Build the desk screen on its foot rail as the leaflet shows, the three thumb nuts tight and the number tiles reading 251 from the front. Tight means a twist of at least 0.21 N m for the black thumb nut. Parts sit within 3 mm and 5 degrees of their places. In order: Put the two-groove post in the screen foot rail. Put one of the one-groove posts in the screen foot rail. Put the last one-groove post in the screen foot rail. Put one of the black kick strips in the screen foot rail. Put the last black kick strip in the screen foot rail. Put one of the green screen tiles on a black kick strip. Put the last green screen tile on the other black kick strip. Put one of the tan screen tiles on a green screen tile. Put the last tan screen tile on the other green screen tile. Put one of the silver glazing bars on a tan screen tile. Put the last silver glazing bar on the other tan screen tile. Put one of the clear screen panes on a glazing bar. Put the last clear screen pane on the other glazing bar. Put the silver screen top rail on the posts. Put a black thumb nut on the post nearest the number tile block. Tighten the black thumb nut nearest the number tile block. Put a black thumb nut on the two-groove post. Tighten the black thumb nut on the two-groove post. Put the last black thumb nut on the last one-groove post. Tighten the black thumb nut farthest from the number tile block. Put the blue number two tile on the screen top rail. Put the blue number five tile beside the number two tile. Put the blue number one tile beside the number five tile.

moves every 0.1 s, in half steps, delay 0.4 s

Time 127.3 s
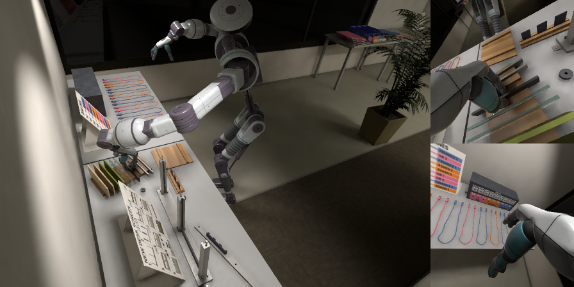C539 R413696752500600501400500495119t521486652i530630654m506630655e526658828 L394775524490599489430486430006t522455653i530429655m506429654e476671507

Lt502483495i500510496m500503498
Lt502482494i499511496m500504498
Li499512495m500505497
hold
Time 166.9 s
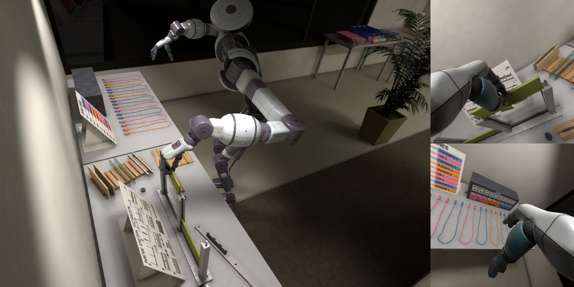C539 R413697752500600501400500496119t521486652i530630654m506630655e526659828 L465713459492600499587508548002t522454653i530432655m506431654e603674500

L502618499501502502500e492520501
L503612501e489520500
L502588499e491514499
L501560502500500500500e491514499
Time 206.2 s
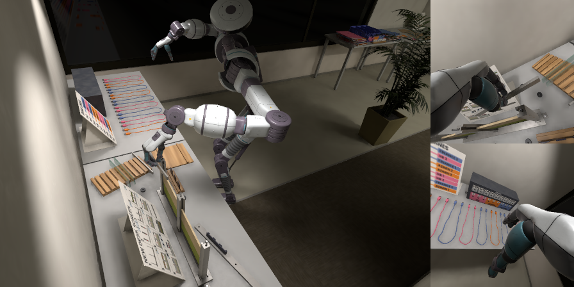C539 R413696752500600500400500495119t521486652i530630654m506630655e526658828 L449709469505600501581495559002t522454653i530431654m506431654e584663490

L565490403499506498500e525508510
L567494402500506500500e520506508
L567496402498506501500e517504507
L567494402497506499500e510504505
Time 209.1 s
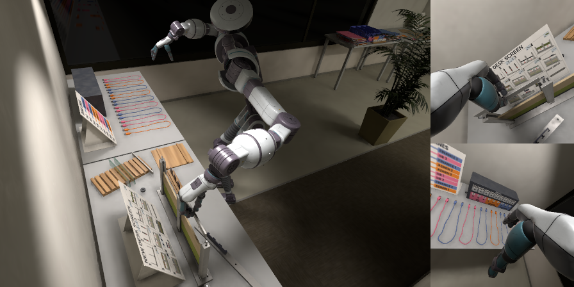C539 R413696752500600501400500495119t521486652i530630654m506630655e526658828 L494709403507600497589495545002t522454653i530431654m506431654e592667494

L501510497510500505500
L502510495m500505498
L501508497
L500502500
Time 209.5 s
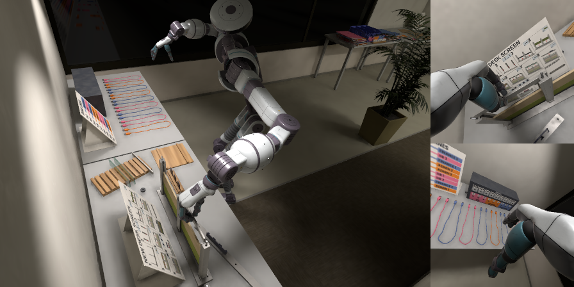C539 R413696752500600501400500495119t521486652i530630654m506630655e526658828 L494714404506600498589495544002t522454653i530431654m506431654e592669494

hold
hold
hold
L502548499
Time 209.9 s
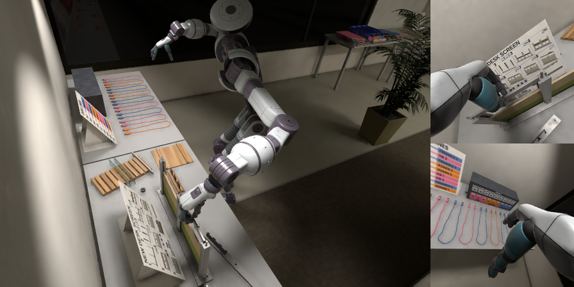C539 R413696752500600501400500495119t521486652i530630654m506630655e526658828 L494716403504600502590495544002t522454653i530431654m506431654e591669494

L504592501498500501500e510524509
L506596500
L502562499
L500528500
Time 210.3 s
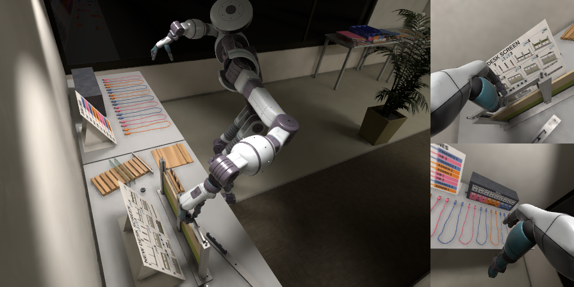C539 R413696752500600501400500495119t521486652i530630654m506630655e526658828 L494716403504600502590495544002t522454653i530431654m506431654e591670494

hold
hold
hold
L500500500
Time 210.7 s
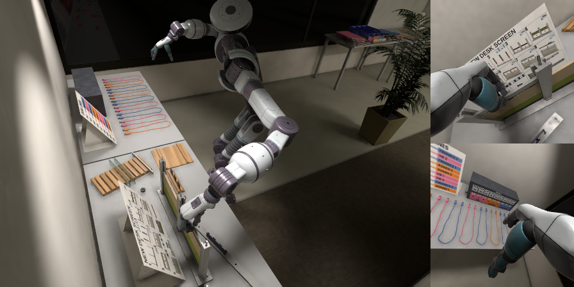C539 R413696751500600501400500495119t521486652i530630654m506630655e526658828 L494732403504600501590495544002t522454653i530431654m506431654e592673495

Lt501492498i499506499m500503499
Lt499500500i500501500m500501500
Lt500501500i500499500m500499500
hold
Lt500500499i500499499m500499499
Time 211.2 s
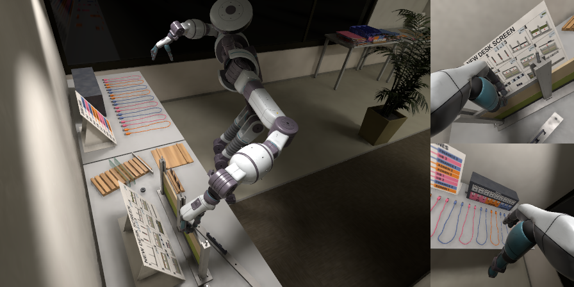C539 R413696752500600501400500495119t521486652i530630654m506630655e526658828 L494733403504600501590496544003t522454653i530431655m506431654e592673495

Lt500501500i500499500m500499500
Lt500502500i500497500m500497500
hold
Lt500501500i500499500
Li500499500m500499500
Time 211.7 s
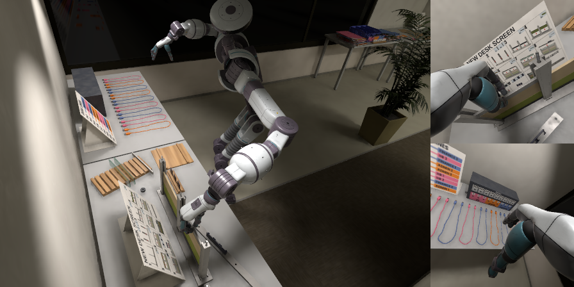C539 R413696752500600501400500495119t521486652i530630654m506630655e526658828 L494733403504600501590496544007t522456653i530429654m505429654e592673495

Lm500499500
Lt500501500
hold
L499494503
L492458513500498500500
L484422527e511484502
L469408551500496500500e517484505
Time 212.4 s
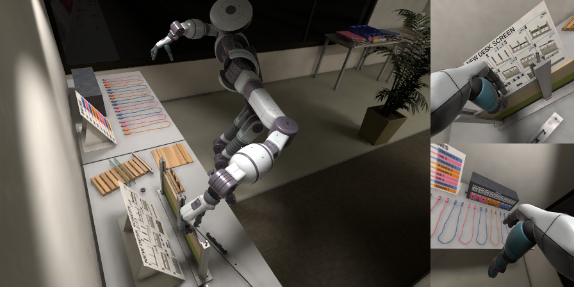C539 R413696752500600501400500495119t521486652i530630654m506630655e526658828 L494733403504600501590496544012t521458653i530426655m505426654e592673495

L459418570500494500500e517484505
L451430583e514484504
L447432585502494499500e504484499
L444450588502494499500e502490499
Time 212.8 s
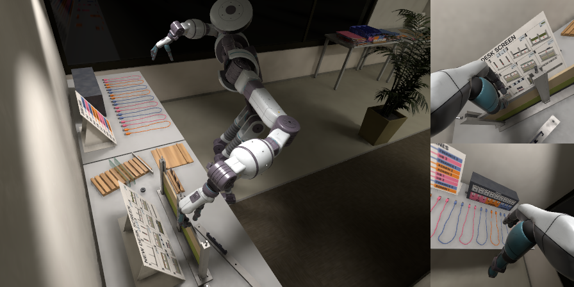C539 R413696752500600501400500495119t521486652i530630654m506630655e526658828 L491720408504600501589496546012t521458653i530426655m505426654e594671495

L441462591502494499500e497490497
L439480598502494499500e494490496
L438492601502494499500e492492494
L436502601502494499500e488492491
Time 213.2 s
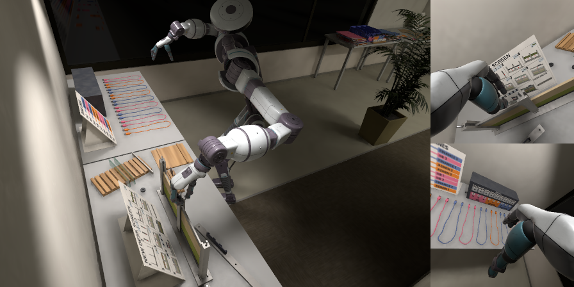C539 R413696752500600501400500495119t521486652i530630654m506630655e526658828 L481707425504600501587496550012t521458653i530426655m505426654e596668496

L436502601503494501500e479490488
L438500601503494501500e474490486
L438500601500494500500e467490484
L438500601500494500500e459488481
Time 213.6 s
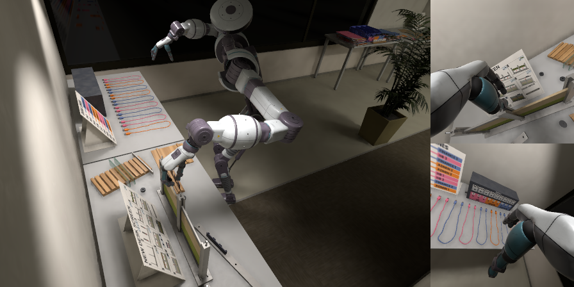C539 R413696752500600501400500495119t521486652i530630654m506630655e526658828 L469705445504600502584496553012t521458653i530426655m505426654e595666495

L436502601500492500500e452484479
L436502601503492501500e445482477
L436508601503494501500e439482477
L441526595502494499500e437482478
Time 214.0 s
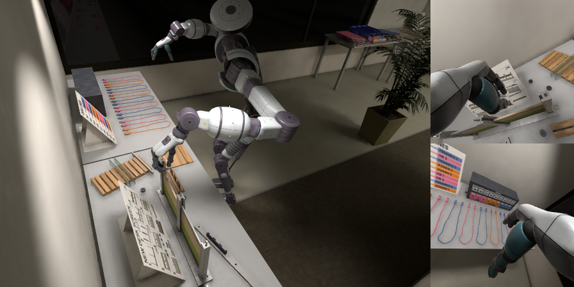C539 R413696752500600501400500495119t521486652i530630654m506630655e526658828 L456705465504600502582496557012t521458653i530426655m505426654e588664492

L444550588500494500500e435482479
Re500508500 L448568580e437486484
L453576576501496502500
L454580574503496501500
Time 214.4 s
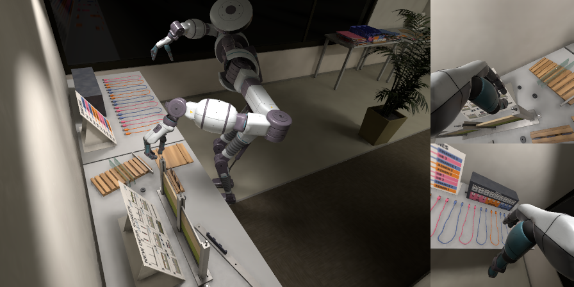C539 R413696752500600501400500495119t521486652i530630654m506630655e526658828 L443706485503600503579496561012t521458653i530426655m505426654e577660488

L455580576502494499500
L452582574500494500500
L452580574
L452580574501496502500
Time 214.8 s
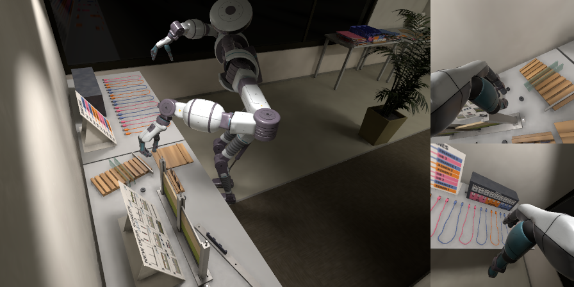C539 R413696752500600501400500495119t521486652i530630654m506630655e526659828 L433721501503600503577496564012t521458653i530426655m505426654e563657484

L454580574501494502500e388490502
L455580576
L452580574500496500500
L455584576500496500500
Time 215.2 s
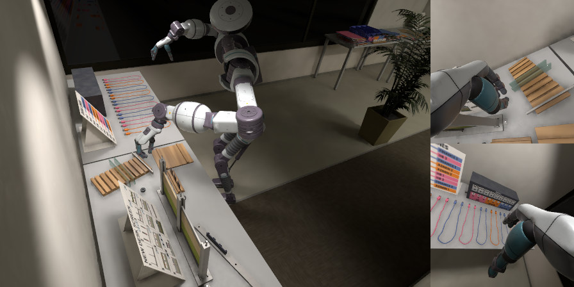C539 R413696752500600501400500495119t521486652i530630654m506630655e526659828 L423737516503600503574495567012t521458653i530426655m505426654e543654483

L455576571500494500500e382510527
L468556554e413506523
L480532533501498502500
L492514513
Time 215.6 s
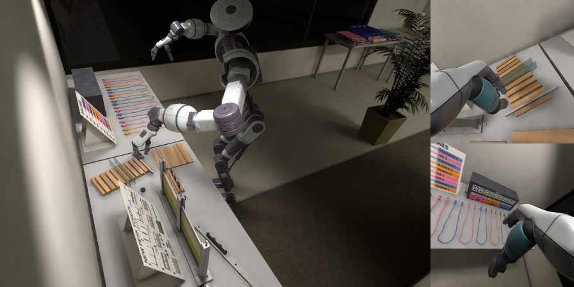C539 R413696752500600501400500495119t521486652i530630654m506630655e526657828 L414754531503600504572495569012t521458653i530426655m505426654e519654486

L496504506
hold
hold
hold
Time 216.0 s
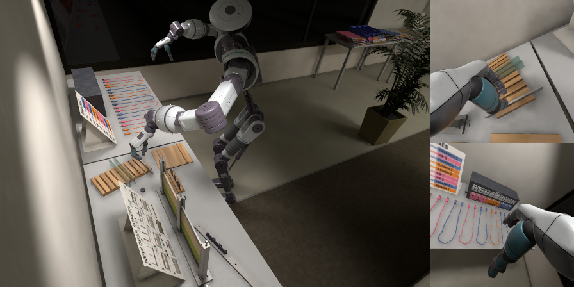C539 R412696752500600501400500495119t521486652i530630654m506630655e526659828 L409762539503600504571495571012t521458653i530426655m505426654e506655489

hold
hold
L502528499
L501554502499500498500
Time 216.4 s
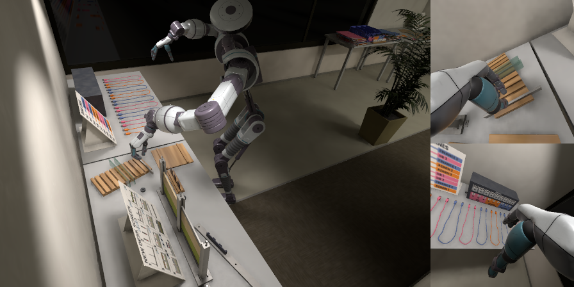C539 R413696752500600501400500495119t521486652i530630654m506630655e526659828 L409762539502600504571496571012t521458653i530426655m505426654e506656489

L501564502
L498548501
L503532501
L503520501e491500503
hold
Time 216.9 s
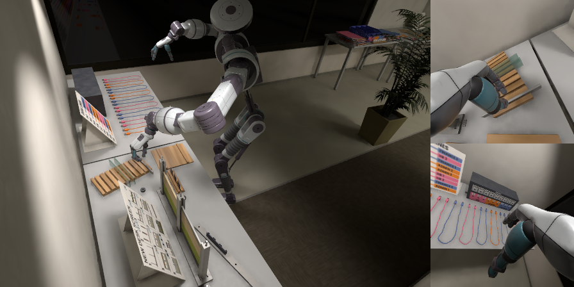C539 R413696752500600501400500495119t521486652i530630654m506630655e526659828 L409769540503600504571495571012t521458653i530426655m505426654e502658491

L500504500
Li500499500
hold
hold
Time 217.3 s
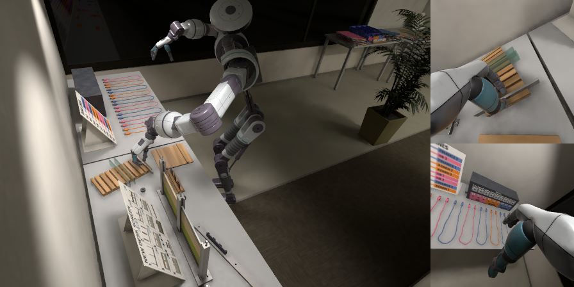C539 R413696752500600501400500495119t521486652i530630654m506630655e526658828 L409775539503600504571495571012t521458653i530427654m505426654e500659492

Lt500498500i500502500m500503500
Lt500496500i500503500m500504500
Li500504500m500504500
Lt500497500i500504500m500505500
Lt500502500i500504500m501500500
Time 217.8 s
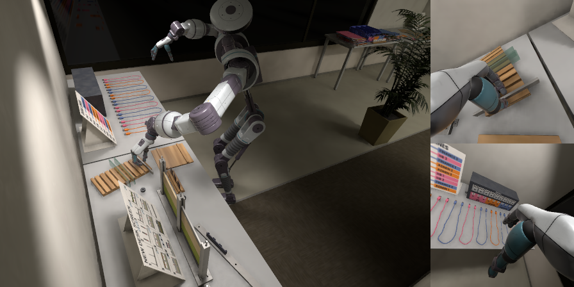C539 R413696752500600501400500495119t521486652i530630654m506630655e526658828 L409775540503600504571495571012t521458653i530426654m505426654e500659492

Li500505500
Lt500497499i500501499m500502499
Lt501489497i500504498m500504499
Lt502483495i499508496m500506498
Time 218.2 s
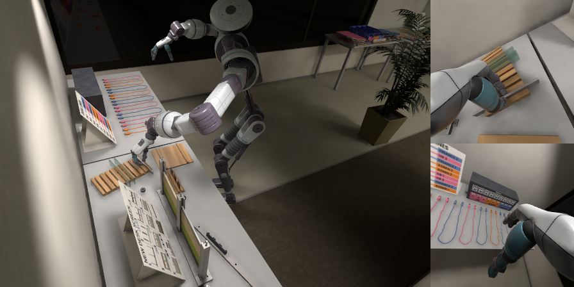C539 R413696752500600501400500495119t521486652i530630654m506630655e526658828 L409775540503600504571496571005t521456653i530430655m505430655e500659492

Lt502482494i499510496m500506497
Lt502484495
L502500499
L502492499
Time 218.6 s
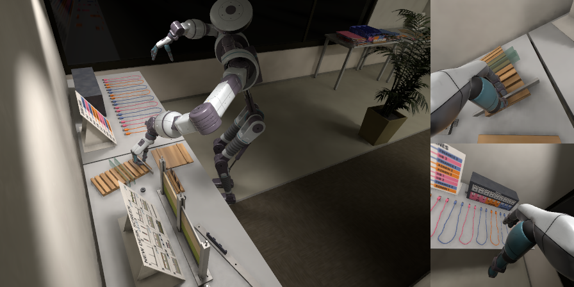C539 R413696752500600501400500495119t521486652i530630654m506630655e526658828 L409775540503600504571495571004t521455653i530431654m506431654e500659492

L500482500
L500474500
L500476500
L500484500
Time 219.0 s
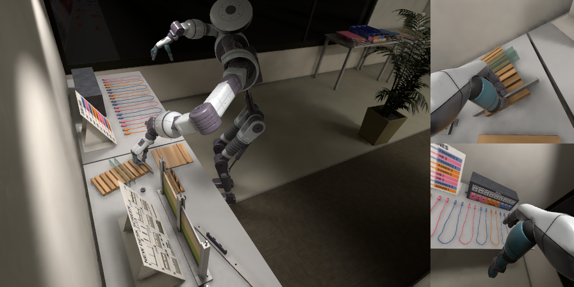C539 R413696752500600501400500495119t521486652i530630654m506630655e526658828 L409775540503600504571495571002t521454653i530432654m505431654e501659491

hold
hold
hold
L509460488500502500500
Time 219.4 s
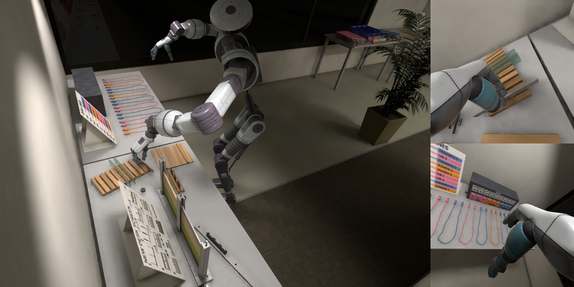C539 R413696752500600500400500495119t521486652i530630654m506630655e526658828 L409771539503600504571495571002t521454653i529431654m505431654e503658491

L517418475
L524394462500504500500e582470475
L532398459499506498500e586476478
L533402454e591484480
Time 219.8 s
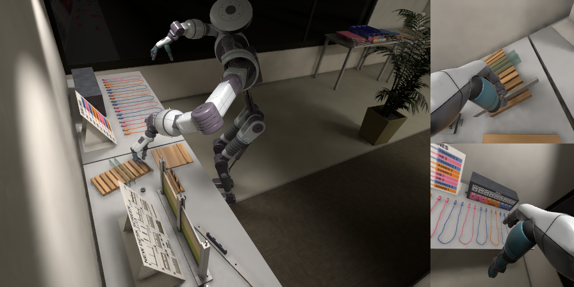C539 R412697752500600501400500496119t521486652i530630654m506630655e526659828 L409769539503600504571495570002t521454653i529431654m505431654e504658490

L533404454499504498500e593490482
L530404453499504498500
L531402455499506498500t501485495m501506498
L531402455
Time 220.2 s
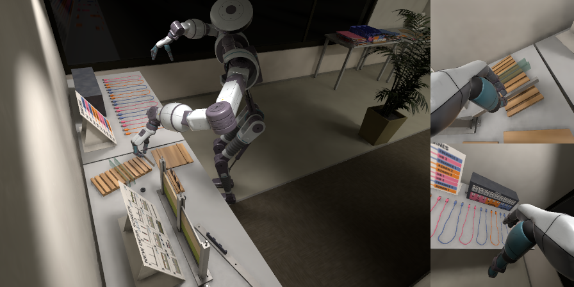C539 R413696752500600500400500495119t521486652i530630654m506630655e526658828 L415748531503600503573495568002t521454653i529431654m505431654e522653485

L533402454499504498500
L532404453499504498500
L532404453499506498500
L534412447497506499500
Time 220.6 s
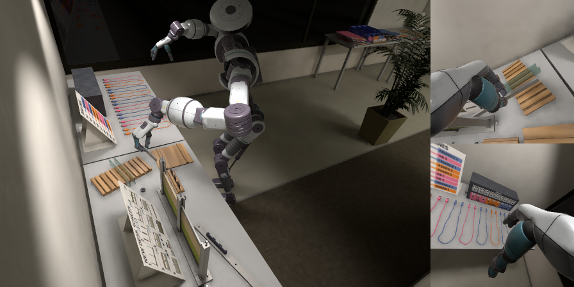C539 R413696752500600500400500495119t521486652i530630654m506630655e526659828 L422728522504600503575495566002t521454653i529431654m506431654e540653483

L541422441497506499500
L550448427499508498500e581530512
L559474415499508498500e584536515
L563492408499510498500e590538519
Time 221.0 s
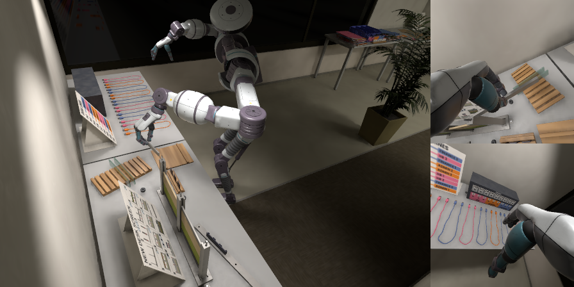C539 R413696752500600500400500495119t521486652i530630654m506630655e526659828 L427711514504600502577495563002t521454653i529432654m506431654e550654483

L563498408499510498500m500507497
L561494408498510501500
L563496408497508499500e572522523
L563494408497508499500e564526524
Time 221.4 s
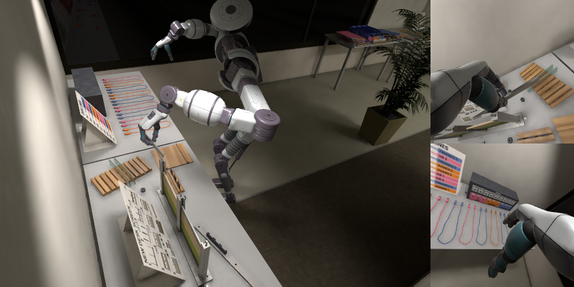C539 R413697752500600500400500495119t521486652i530630654m506630655e526659828 L440702496505600501581495558002t521454653i529432654m506431654e570661486

L563496408497508499500e555522523
L563496408497510499500e550518522
L560500413499510498500e545512520
L545500435e531510515
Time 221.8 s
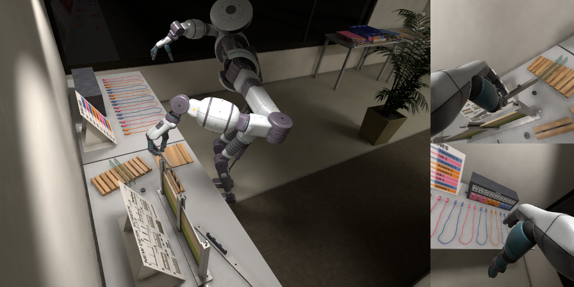C539 R413697752500600500400500495119t521486652i530630654m506630655e526659828 L452702478506600499585495553002t521454653i529432654m505432654e585666491

L526506461497502499500e518506508
L507506485
L501506496
L498504501500500500500
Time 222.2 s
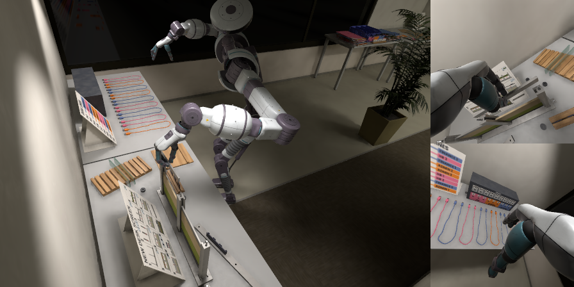C539 R413696752500600500400500495119t521486652i530630654m506630655e526658828 L464701461506600499588495548002t521454653i529432654m505432654e593669495

hold
hold
hold
hold
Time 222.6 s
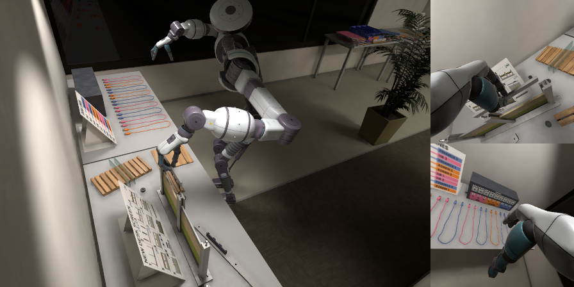C539 R413696752500600500400500495119t521486652i530630654m506630655e526659828 L465702459507600497588495548002t521454653i529432654m505432654e594669495

L498524501504506499500
L496548499505510496500
L497558497503508497500e496504499
L497548499502504499500e501508502
L499528503t500485495i500509497m501507496
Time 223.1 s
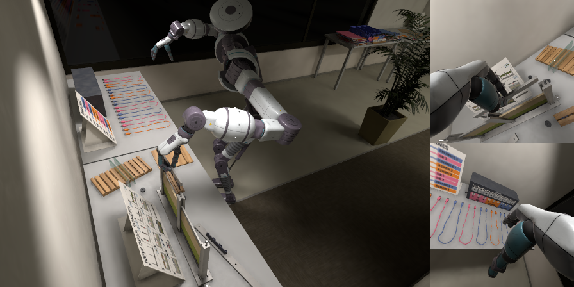C539 R413696752500600501400500495119t521486652i530630654m506630655e526659828 L465703459506600498588495547002t521454653i529432654m505432654e594669495

L500514506503500501500
L499506503506500504500
L501510497508500506500
L502510495
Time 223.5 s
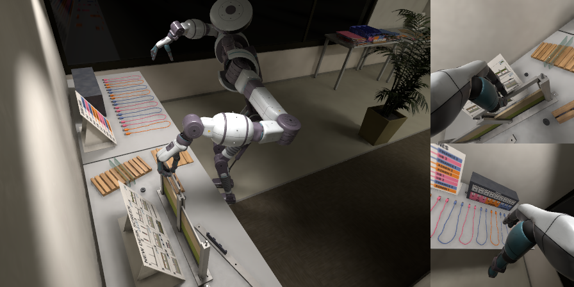C539 R413696752500600501400500495119t521486652i530630654m506630655e526658828 L465713459508600500590493543002t521454653i529431654m505432654e594669495

L501506497503500501500
hold
hold
hold
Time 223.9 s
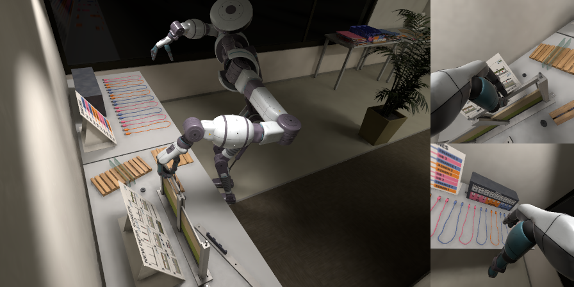C539 R413696752500600500400500495119t521486652i530630654m506630655e526658828 L465715459506600504590493543002t521454653i530431654m506432654e595670496

L500524500503500501500
L502548499504500501500e503508503
L503566501e503510503
L500560500503500501500e501508502
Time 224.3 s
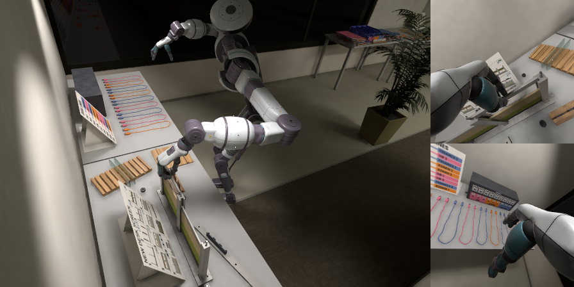C539 R413696752500600501400500495119t521486652i530630654m506630655e526658828 L465716459506600504590493542002t521454653i530431654m506432654e595670496

L501556502502500499500e501508502
L501542502
L500524500
L502512499
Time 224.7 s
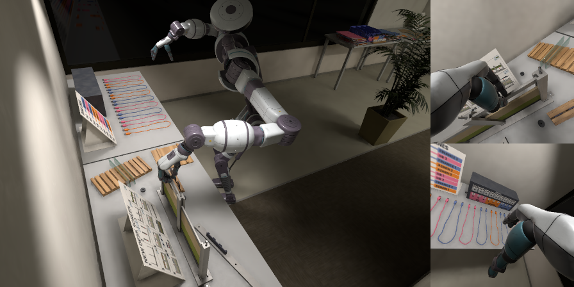C539 R413696752500600501400500495119t521486652i530630654m506630655e526659828 L465725459506600506590492542002t521454653i530431654m506432654e595671496

hold
hold
Lt500489497i500507498m500505498
Lt500496499i500502499m500502499
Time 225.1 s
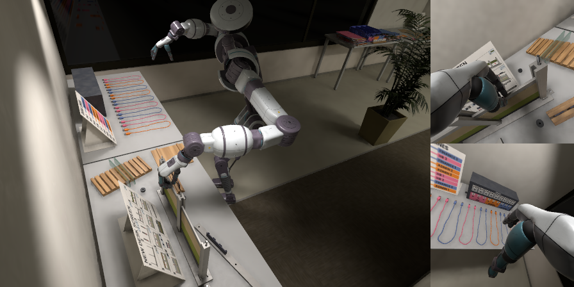C539 R413696752500600501400500495119t521486652i530630654m506630655e526658828 L465732459506600507590492542002t521454653i530431654m506432654e595672496

Lt500500499i500499500m500499500
Lt500500499
Lt500501500i500499500m500499500
Li500499500m500499500
Lt500502500i500497500m500497500
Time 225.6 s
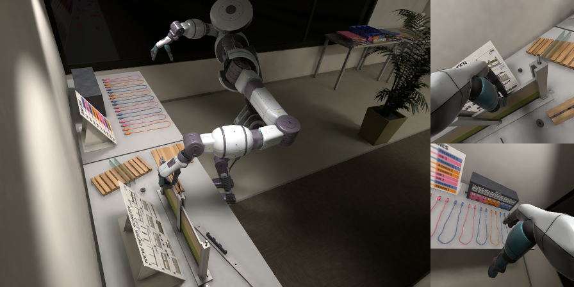C539 R413696752500600501400500495119t521486652i530630654m506630655e526658828 L465732459506600507590492542004t521455653i530431654m506432654e595672496

Lt500502500i500498500
Lt500501500m500499500
Li500499500m500498500
hold
Li500499500m500498500
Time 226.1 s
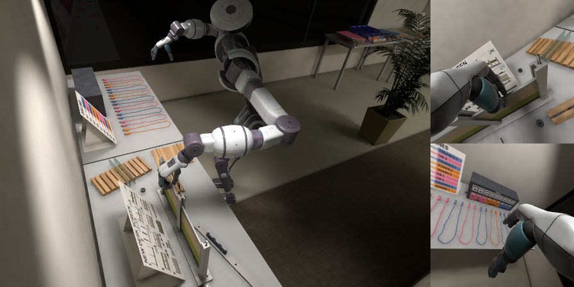C539 R413696752500600501400500495119t521486652i530630654m506630655e526658828 L465732459506600507590492542009t521457653i530428655m506429654e595672496

Li500499500
Lt500501500
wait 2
L486466509
L469434521498496501500e481492490
L442432540499492503500e461484480
L423456553499490503500e446482475
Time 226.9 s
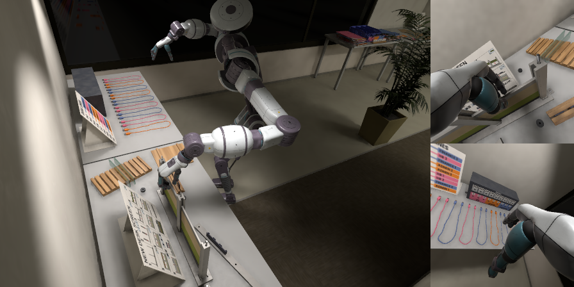C539 R413696752500600501400500495119t521486652i530630654m506630655e526658828 L465732459506600507590492542013t521459653i530426655m506426654e595672496

L409472560498490501500e427478469
L407482561498490501500e421474469
L410506558498488501500e420474471
L414528556497488503500
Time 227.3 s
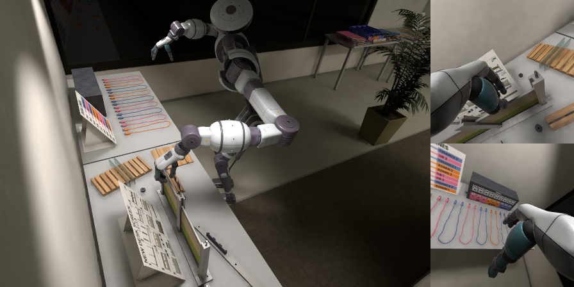C539 R413696752500600501400500495119t521486652i530630654m506630655e526658828 L457722465504600507589493546013t521459653i530426655m506426654e589669493

L416544555497490503500
L418554557497492503500
L419556554499490503500
L419558554499490503500
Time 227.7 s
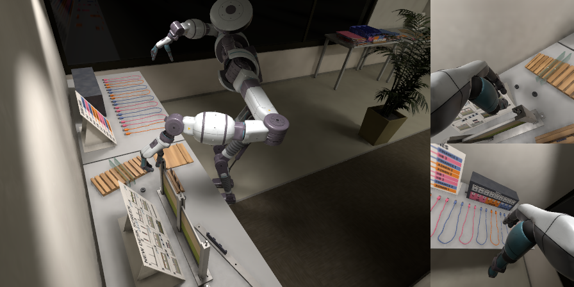C539 R413696752500600501400500495119t521486652i530630654m506630655e526658828 L439721476504600506585494552013t521459653i530426655m506426654e572664487

L419558554497490503500
L419556554497490503500
L419556554497490503500
L419556554497490503500
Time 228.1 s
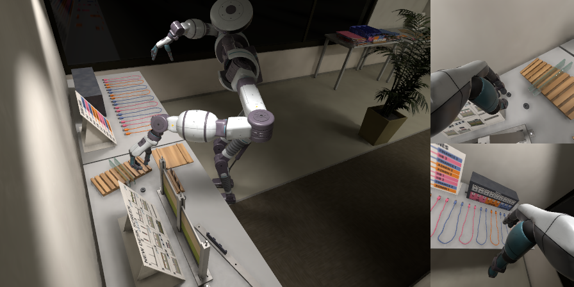C539 R413696752500600501400500495119t521486652i530630654m506630655e526658828 L422731487502600505581496558013t521459653i530426655m506426654e553657483

L419558554497490503500e374478517
L419556554499490503500e371482527
Re500504500 L419554554498490501500e374490532
L423552553496492501500e391512533
